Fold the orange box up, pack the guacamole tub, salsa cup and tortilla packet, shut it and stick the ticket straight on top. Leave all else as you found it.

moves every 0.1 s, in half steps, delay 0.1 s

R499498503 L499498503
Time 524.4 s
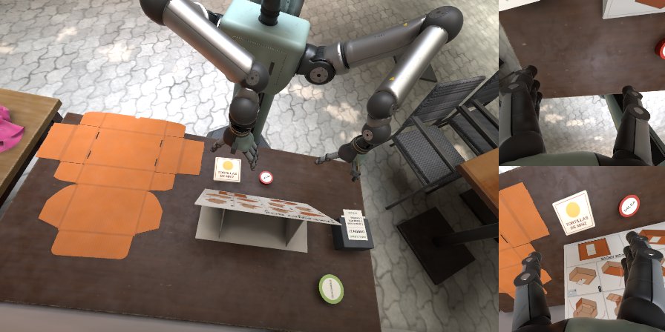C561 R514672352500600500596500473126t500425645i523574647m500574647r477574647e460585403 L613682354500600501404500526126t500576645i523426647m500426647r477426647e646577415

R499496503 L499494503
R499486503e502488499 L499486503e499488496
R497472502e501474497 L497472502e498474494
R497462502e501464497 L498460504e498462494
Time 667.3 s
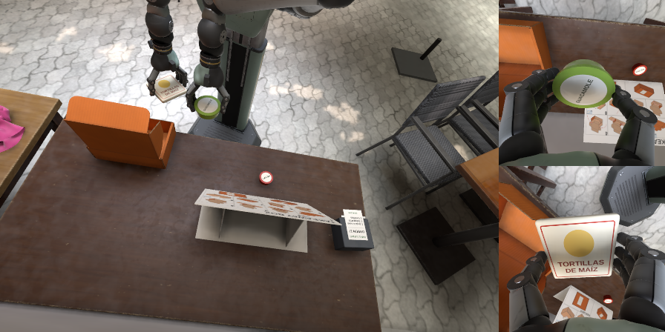C561 R445670426497600494573506568106t500435645i523558647m500558647r477558647e385569460 L485657392498597476599500490082t500553645i523458646m500454646r477458647e550554398

B486470500
B490478500
B494487500
hold
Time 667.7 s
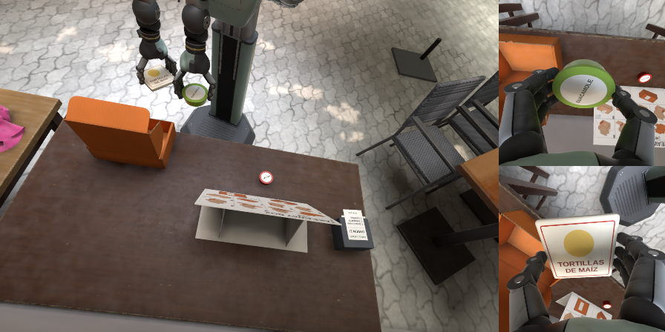C561 R436670435497600494573506568106t500435645i523558647m500558647r477558647e378569468 L476657402498597476599500490082t500553645i523458646m500454646r477458647e542554406

hold
hold
hold
hold
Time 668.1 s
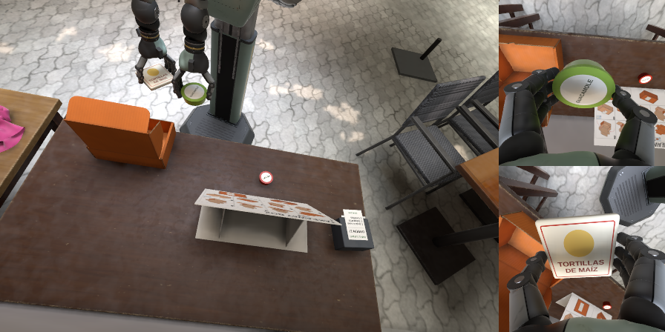C561 R436670435497600494573506568106t500435645i523559647m500558647r477558647e377569468 L476657401497597476599500490082t500553645i523458646m500454646r477458647e542554406

hold
hold
hold
R494500499 L496502501
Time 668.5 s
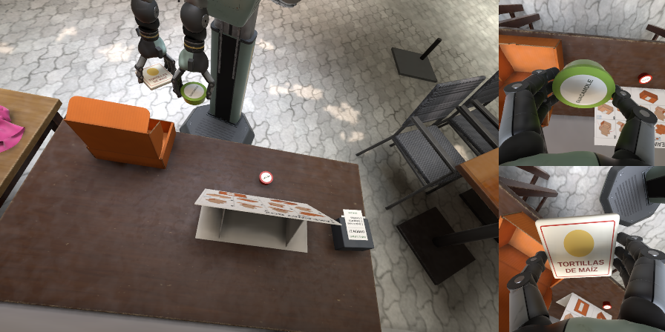C561 R436670435497600494573506568106t500435645i523558647m500558647r477558647e377569468 L476656402497597476599500490082t500553645i523458646m500454646r477458647e542554406

R460508491 L463524496
R423518483 L427548492
R401524480 L408558490
R397526481 L406560490500502500500
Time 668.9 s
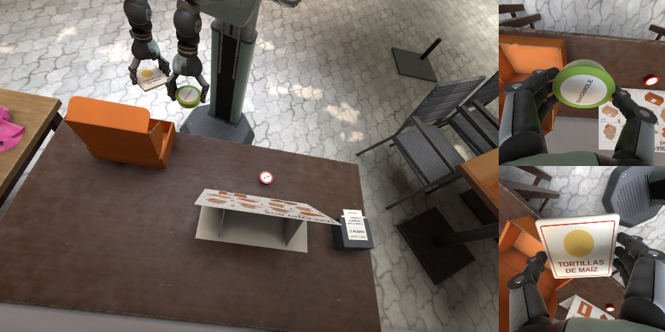C561 R425673432497600494573506568106t500435645i523559647m500559647r477558647e369573476 L466664400498597476599500490082t500553645i523458646m500454646r477458647e528561405

R403524482e466518543 L413558487e412548507
R408520483 L419558485e414550513
R410518482 L421558481499500503500e419552517
R405522483 L423560473
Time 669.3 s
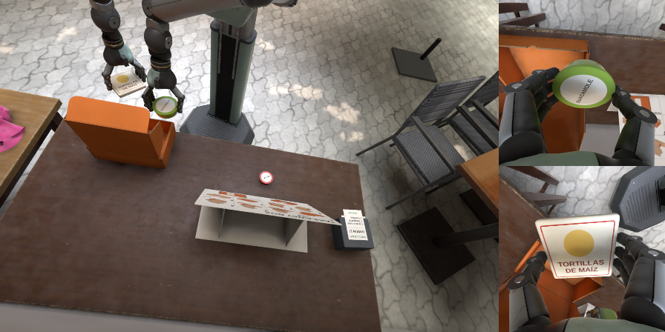C561 R403679428498600494573506568106t500435645i523559647m500558647r477558647e362577486 L446678397498597476599499489082t500553645i523458646m500454646r477458647e509571408

R403522482 L423558463
R402522485 L434554461
R405520485 L463532472
R413518487
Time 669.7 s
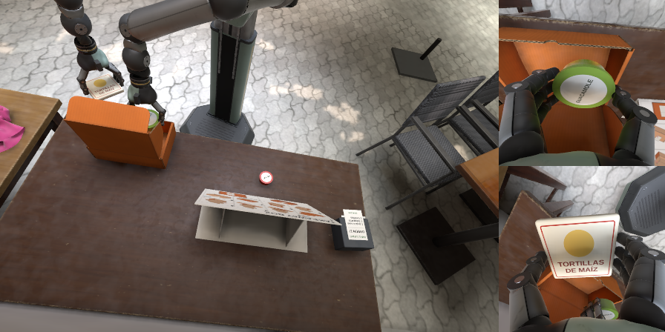C561 R380685424498600494573506568106t500435645i523559647m500558647r477558647e358582491 L430690389498597476599499489082t500553645i523458646m500454646r477458647e496583412

R449508494 L504496499499498503500
hold
L504496502498500501500
hold
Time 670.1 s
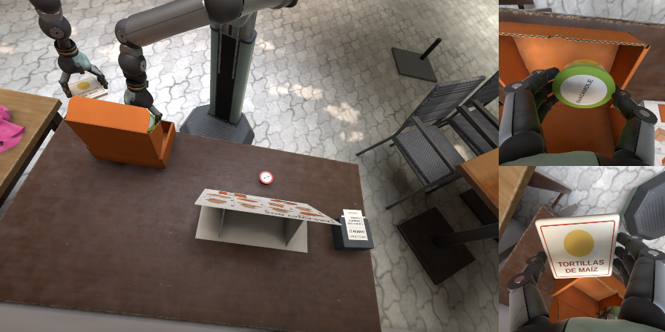C561 R371687423497600494573506568106t500435645i523558647m500558647r477558647e358583492 L430690389497597476599500490082t500553645i523458646m500454646r477458647e497583412

R501498502
L503500498
Ri500494501r500495500 L505510479
L508522458
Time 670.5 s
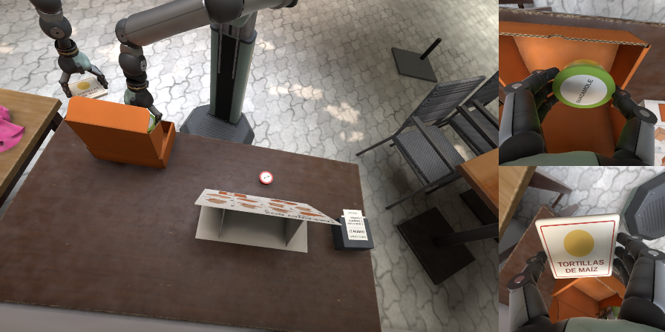C561 R371687423497600494573506568106t500435645i523558647m500558647r477558647e358583492 L430691388497597476599500489082t500553645i523458646m500454646r477458647e497584412

L508526448e498542494
L508530448500500500500e498550494
L507546457
L502564467e481572508
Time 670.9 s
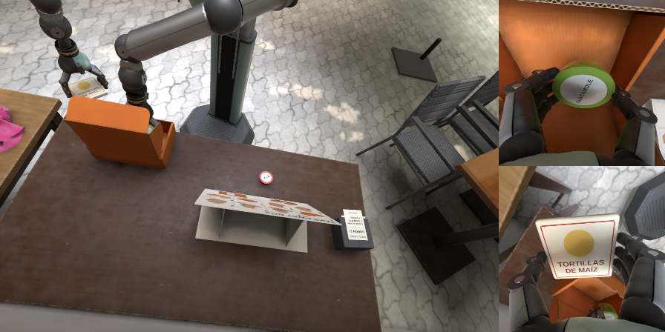C561 R371687422497600494573506568106t500435645i523558647m500558647r477558646e358582492 L431698377498597476599500490082t500553645i523458646m500454646r477458647e496594411

L501568480e484578511
L502560492e489568512
L503546498e489550512
L504534502
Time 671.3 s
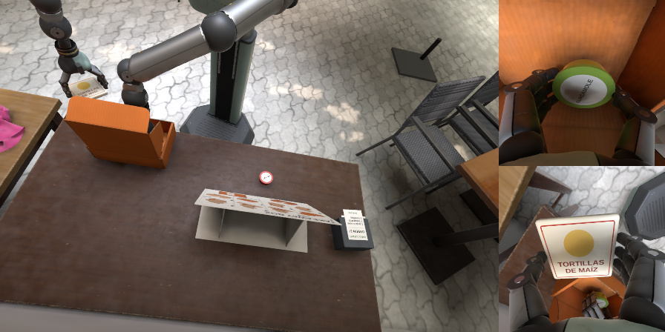C561 R371687423497600494573506568106t500435645i523558647m500558647r477558646e358583493 L431713373498597476599500489082t500553645i523458646m500454646r477458647e494607413

L504516502
hold
hold
Lt500491501i500504500m500508500r500503499
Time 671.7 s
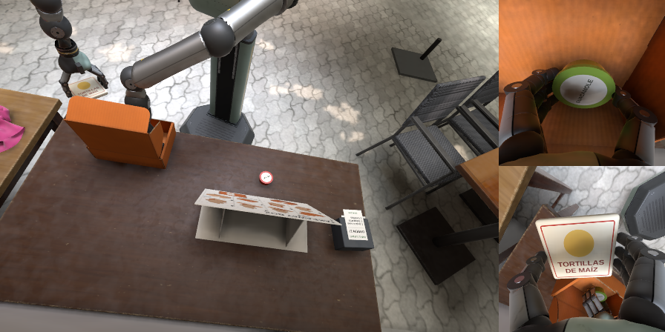C561 R371687423497600494573506568106t500435645i523558647m500558647r477558646e358583492 L431716372497597476599500489083t500554645i523458646m500453646r477458647e494609413

Lt500497500i500501500m500503500r500501500
Lt500501500i500499500m500499500r500499500
hold
Lt500501500i500499500m500499500r500499500
Lt500501500i500499500r500499500
Lt500503500i500496500m500497500r500497500
Lt500506500i500490500m500494500r500491500
Lt500507500i500483500m500491500r500487500
Lt500503500i500482500m500494500r500490500
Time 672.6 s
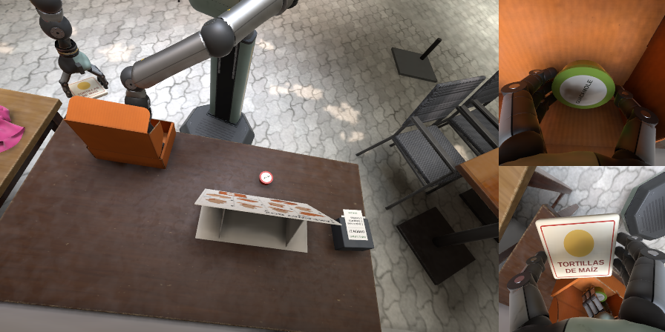C561 R371687423497600494573506568106t500435645i523558647m500558647r477558646e358583492 L431716373497597476599500489096t500560645i523449647m500447646r477449647e494609413

Lt500499500i500486499
Li500498500
Li500504500
Li500506500
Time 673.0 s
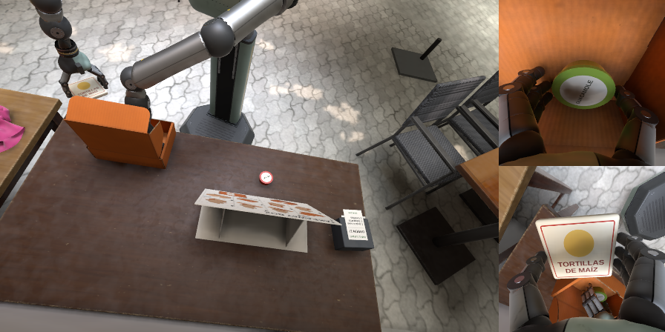C561 R371687423497600494573506568106t500435645i523558647m500558647r477558646e358583492 L431716372497597476599500489097t500558645i523439646m500444646r477444647e494609413

L503496501i500504500
L503484501
L502470503
L503452505
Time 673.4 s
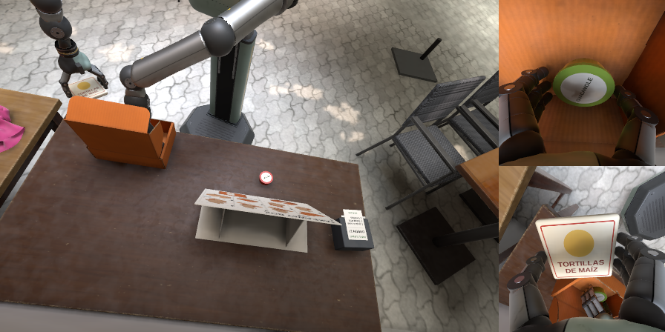C561 R371687423497600494573506568106t500435645i523558647m500558647r477558646e358583492 L431713373497597476599500489097t500559645i523443646m500444646r477444647e494607412

L504438509
L506428520
L507424534
L503428561
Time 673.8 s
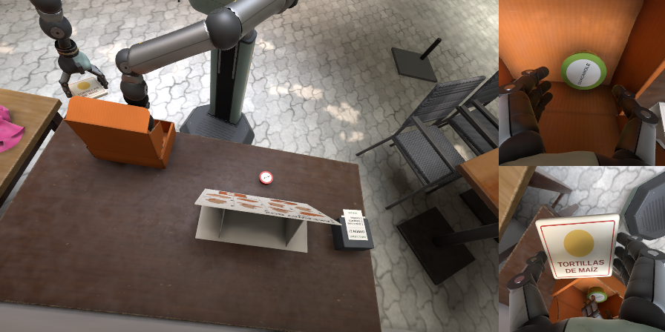C561 R371687423497600494573506568106t500435645i523558647m500558647r477558646e358583492 L431698377497597475599500489097t500559645i523443646m500444646r477444647e499597409

L507440578t500498500i500503500m500502500r500501500e509456496
L534458567505504504500t500495500i500506500m500506500r500504500e543464478
L566476542508506509500i500506500e581478459
L585490524508506512500t500496500i500505500m500505500r500505500e600488455
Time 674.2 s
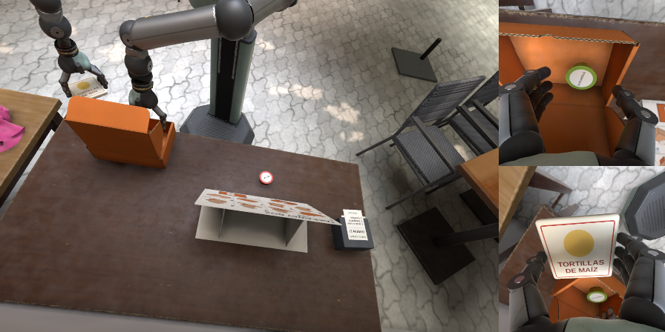C561 R370687423497600494573506568106t500435645i523558647m500558647r477558646e358583492 L438689390494597478599504487090t500556645i523448646m500448646r477446647e510588403

R506494498 L586494516508506509500t500497500r500505500e599492463
L587498503509504503500e588496473
L585500490510500500500t500497500e581500480
L589504478512498496500t500498501i500502501m500502501e577502485
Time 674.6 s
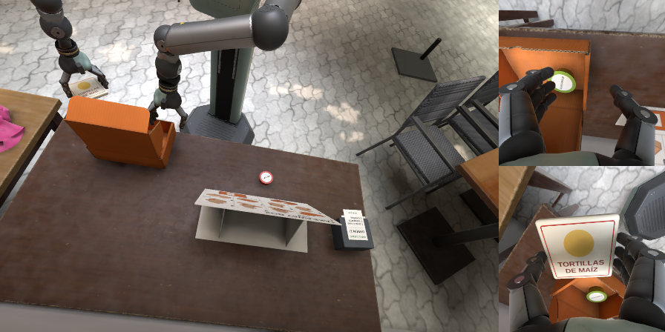C561 R371687422497600494573506568106t500435645i523558647m500558647r477558646e358583492 L456689391489598484598509485085t500553645i523450646m500450646r477451647e531587396

L592506468512496492500t500495501i500504501m500504501r500503500e571502490
L594510460509494492500t500498500i500501500m500501500r500501500e561504494
L591512456505492489500i500499500m500499500r500499500e549500498
L594512452504490488500r500499500e543500499
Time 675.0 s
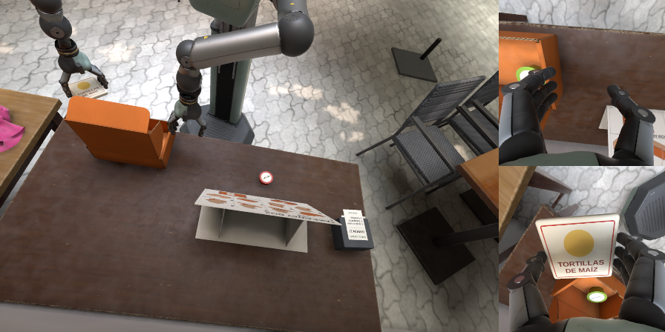C561 R371687422497600494573506568106t500435645i523558647m500558647r477558646e358583493 L476691383496599491599503490080t500550645i523452647m500452647r477452647e545587395

L592512451504490488500e542500500
L597512450501488487500
L598510452499488488500
L599508454498488489500
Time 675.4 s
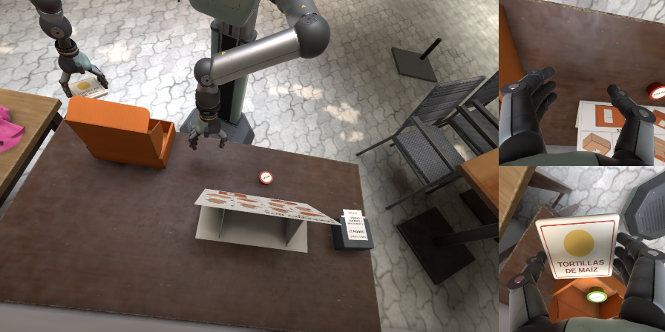C561 R371687423497600494573506568106t500435645i523558647m500558647r477558646e358583493 L497694372505600492600495498081t500550645i523451647m500451647r477451647e556587395

L602506454498486489500
L601504457497486492500e547498509
L604502460495486493500e554498511
L603500463493486497500e559500515
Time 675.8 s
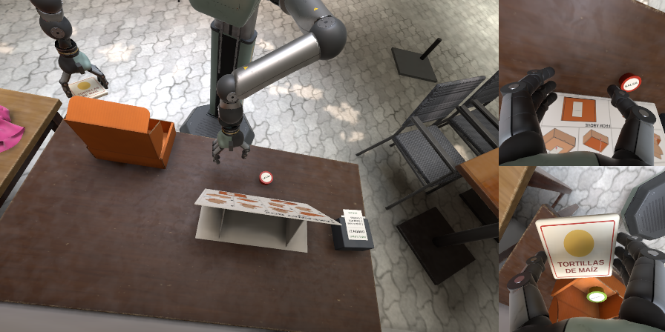C561 R371687422497600494573506568106t500435645i523558647m500558647r477558646e358583493 L519695362512599491599489509081t500550645i523451647m500451647r477451647e568587397

L601500467493486497500e559500518
L599502471493488500500
L593504472492490503500e569520526
L583514479492490506500e568528528
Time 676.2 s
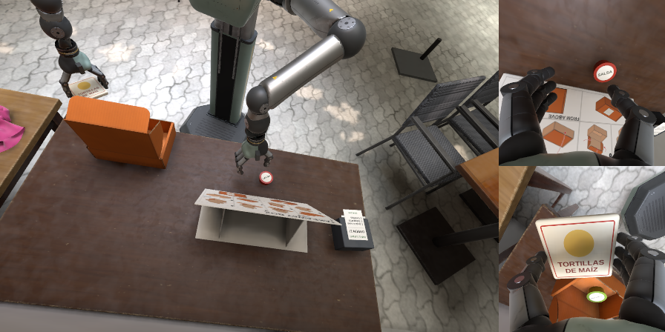C561 R371687423497600494573506568106t500435645i523558647m500558647r477558646e358583493 L541696355513598487598490518081t500550645i523451647m500451647r477451647e583589403

L567524485490490507500e557532526
L540542492488494511500e544542521
L516552499489496512500e535542519
L504534502
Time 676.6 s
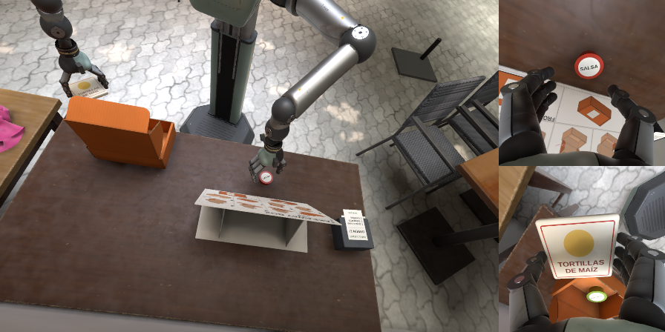C561 R371686422497600494573506568106t500435645i523558647m500558647r477558646e358583492 L550705353506598481597499524081t500550645i523451647m500451647r477451647e594596408

L498510501
L497498502498500501500
L499498503
hold
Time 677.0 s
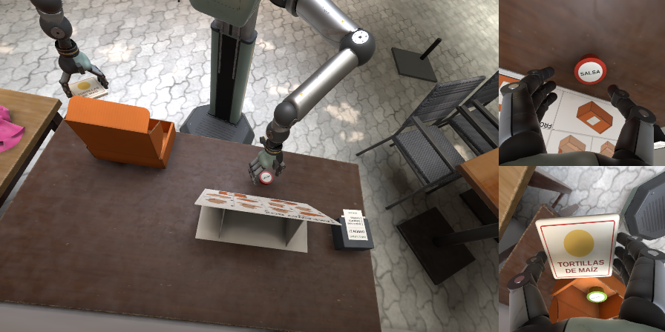C561 R371687422497600494573506568106t500435645i523558647m500558647r477558646e358583492 L550706353505598480597500524081t500550645i523451647m500451647r477451647e595597409

L502498503
L508502512
L514510517
L512526514
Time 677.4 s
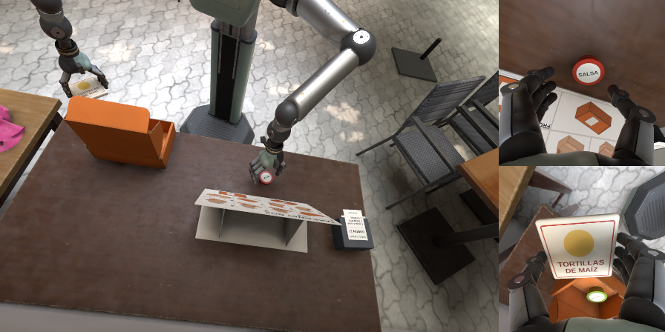C561 R371687422497600494573506568106t500435645i523558647m500558647r477558646e358583492 L552707354505598480597500524081t500550645i523451647m500451647r477451647e597598410

L505536507
L499538503
L500532500
L500522500
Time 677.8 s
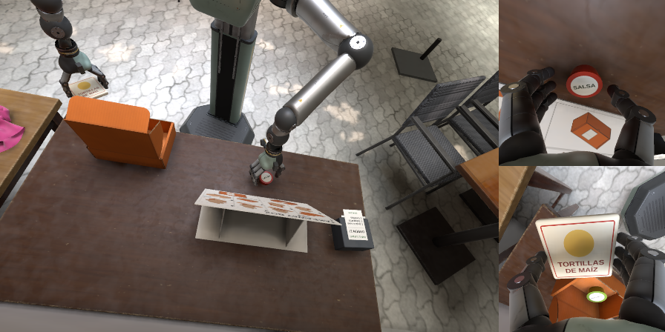C561 R371687422497600494573506568106t500435645i523558647m500558647r477558646e358583492 L552715355505598480597500524081t500550645i523451647m500451647r477451647e595602409

L499514503
hold
hold
hold
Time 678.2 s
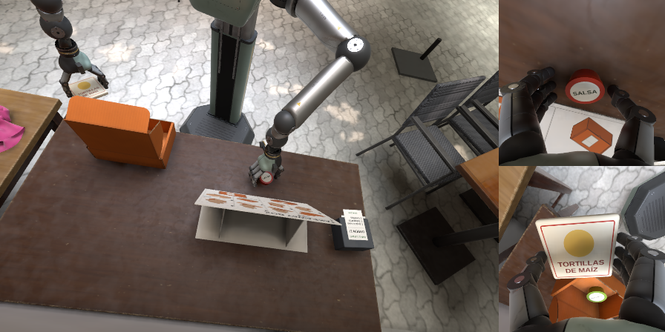C561 R371687423497600494573506568106t500435645i523558647m500558647r477558646e358583492 L552717355505598480597500524081t500550645i523451647m500451647r477451647e595603409

Lt500498500i500502500m500501500r500501500
Lt500494500i500505500m500504500r500505500
Lt500491500i500509500m500508500r500508500
Lt500489500i500512500m500510500r500511500
Li500512500m500511500r500511500
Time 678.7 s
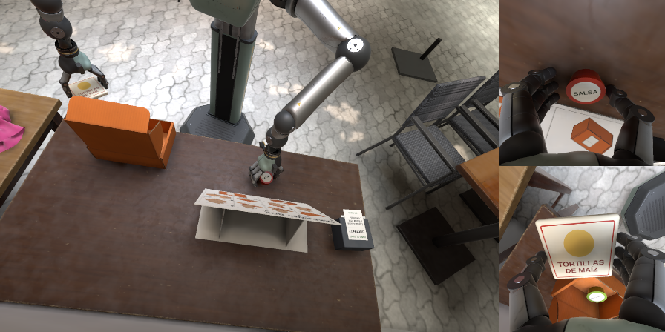C561 R371687423497600494573506568106t500435645i523558647m500558647r477558646e358583492 L552717355504598480597501524067t500543645i523456646m500458647r477459647e595603409

Lt500493500i500512500m500512500r500512500
Lt500492500i500512500m500512500r500511500
Lt500490500i500512500m500505500r500505500
Lt500501500i500505500m500500499r500504500
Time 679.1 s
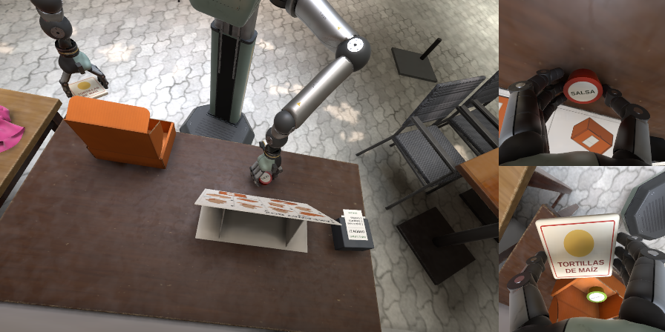C561 R371687423497600494573506568106t500435645i523558647m500558647r477558646e358583492 L552717355504598480597501524052t500536645i523467646m500467647r477471647e595603409

Li500505500m500500499
Lt500498499i500501500m500503499r500501499
Lt500492499i500502500m500504499r500502499
Lt500488498i500505499m500506499r500503499
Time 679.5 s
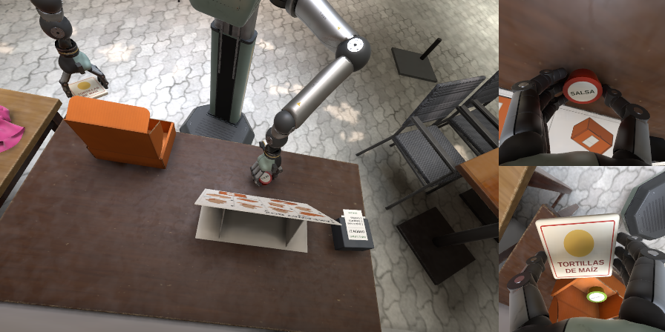C561 R371687423497600494573506568106t500435645i523558647m500558647r477558646e358583492 L552717355504598480597501524052t500536645i523469646m500466647r477473646e595603409

Lt500489498i500506499m500507499r500504499
Lm500509498
Lm500511498r500505499
hold
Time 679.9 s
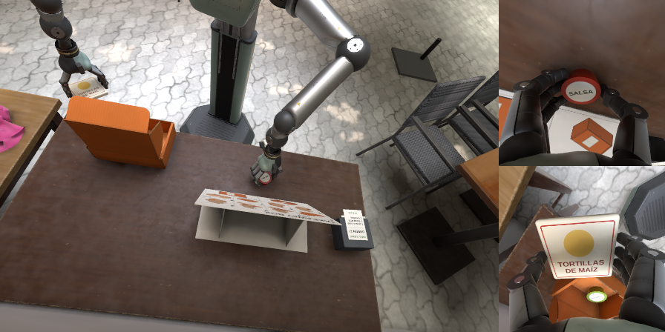C561 R371687422497600494573506568106t500435645i523558647m500558647r477558646e358583492 L552717355505598480597500524050t500534645i523472646m500466646r477474646e595603409

hold
L502490503
L502478503
L501456502
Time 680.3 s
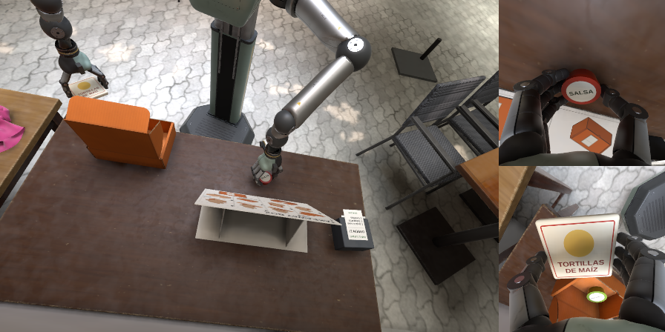C561 R371687422497600494573506568106t500435645i523558647m500558647r477558646e358583492 L552715355505598480597500524050t500534645i523472646m500466646r477475646e595602409

L493444505
L459452518500504500500e485476489
L421470533503510501500
L404478540504512499500
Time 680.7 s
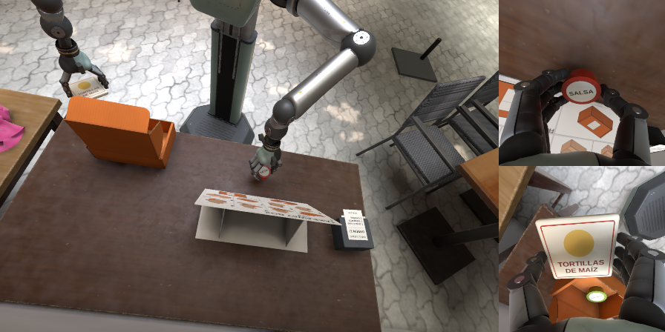C561 R371686423497600494573506568106t500435645i523558647m500558647r477558646e358583492 L544706358504598480598500521050t500534645i523473646m500466646r477475646e594597408

L400478542504514499500
L403478543503514501500
L405478546503512501500e435490469
L405478546503512501500e428486470
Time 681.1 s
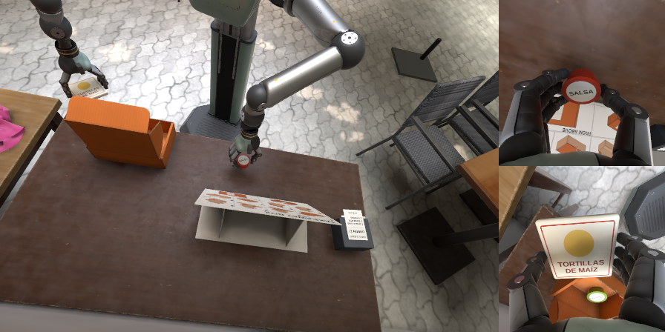C561 R371687422497600494573506568106t500435645i523558647m500558647r477558646e358583492 L522702367502598482599500511050t500534645i523473646m500466646r477475646e582596401

L404476544503512501500e431488474
L405476546504512502500e425492476
L405476546504512502500i500501500
L406476548503510501500
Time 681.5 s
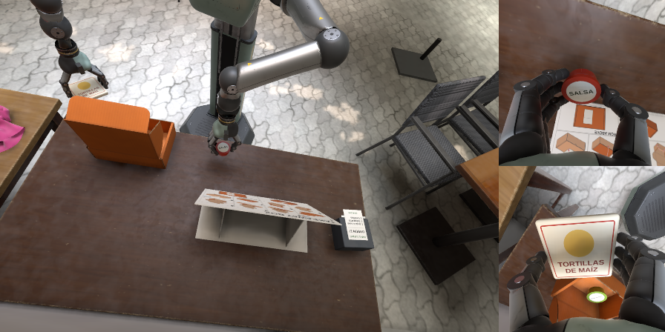C561 R371686422497600494573506568106t500435645i523558647m500558647r477558646e358582492 L501697377500599484600500502050t500534645i523472646m500466646r477475646e566593396

L406478548503510501500
L405474546503510501500e411492491
L407476545503508501500e407490496
L405476541503508501500e406484501
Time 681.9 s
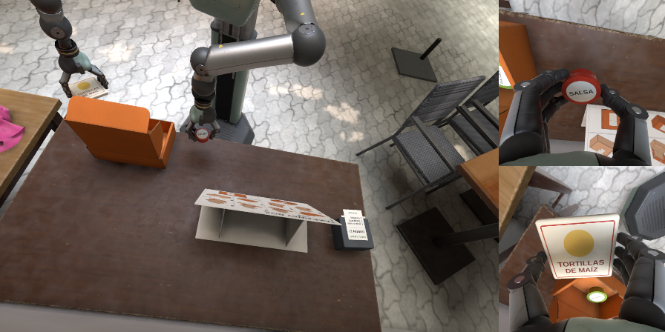C561 R371687423497600494573506568106t500435645i523558647m500558647r477558646e358583492 L480692386499599486600500495050t500534645i523472646m500466646r477475646e548592394

L404476540503508501500e399474509
L403478535503506501500e395472517
L403484528503504501500e398486522
Rt500510502r500494501 L400490518503502501500e397484530
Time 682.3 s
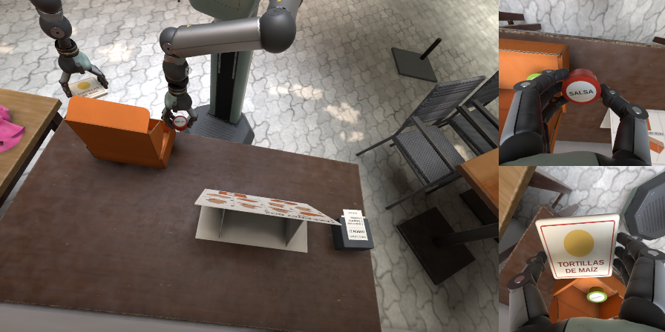C561 R371687423497600494573506568106t500435645i523558647m500558647r477558646e358583492 L458688393499599488600500490050t500534645i523472646m500466646r477475646e525586398

L398496507504502499500e392494538
L397506496503502501500e393516542
L407518491504500502500e406530543
L444514493e443522530
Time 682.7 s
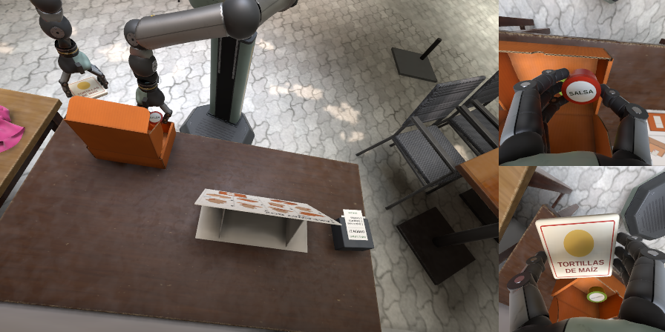C561 R371687423497600494573506568106t500435645i523558647m500558647r477558646e358583492 L435690393500600492599500490050t500534645i523472646m500466646r477475646e503588407

Le479512512
L504496499
hold
hold
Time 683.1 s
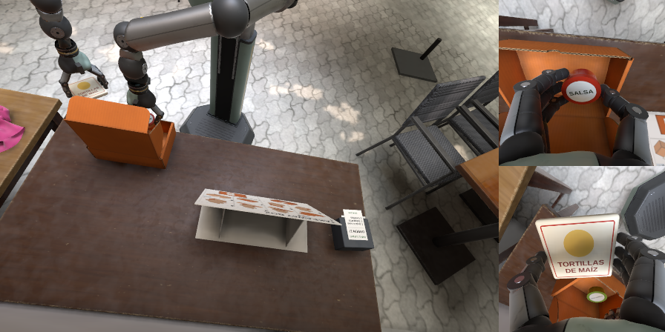C561 R371687423497600494573506568106t500435645i523558647m500558647r477558646e358583493 L433690392499600492599501490050t500534645i523472646m500466646r477475646e501589408

hold
hold
L504500502
hold
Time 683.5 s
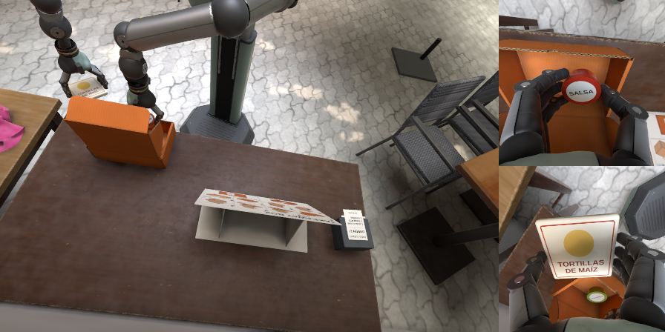C561 R371687423497600494573506568106t500435645i523558647m500558647r477558646e358583493 L432691393499600491599500490050t500534645i523472646m500466646r477475646e501589408

hold
hold
hold
L513522494
L520550486500502500500
